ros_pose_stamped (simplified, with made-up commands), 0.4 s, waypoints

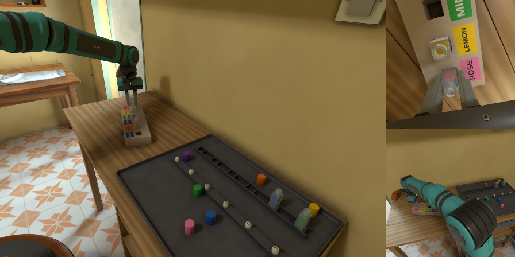R 748 292 832, 0 0 -100, -91 41 0, 23. Camera 289 -605 1278, 60 61 -51, 73 -68 5
pose: {position: {x: 0.7479, y: 0.2920, z: 0.8316}, orientation: {x: 0.543, y: -0.840, z: 0.000, w: 0.002}}
gripper: {position: 0.0226}

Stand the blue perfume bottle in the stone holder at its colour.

pose: {position: {x: 0.7480, y: 0.2919, z: 0.8487}, orientation: {x: 0.543, y: -0.840, z: -0.001, w: 0.002}}
gripper: {position: 0.0342}
